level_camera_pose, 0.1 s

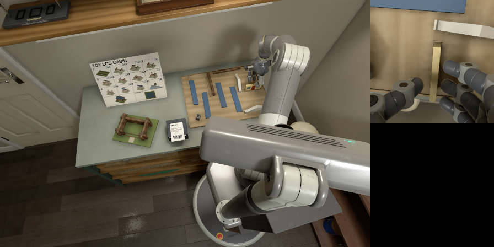R 371 1037 804, 1 100 -6, -17 6 98, 24, tips 0 -25 175, 30 23 178, 0 23 178, -30 23 178. Base. Camera 1137, -7 89 45, 100 7 0
R593759451501600494483506598024t500500500i500500500m500500500r500500500 B500500500

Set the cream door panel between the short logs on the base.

R592762451501600494484506599025t500499500
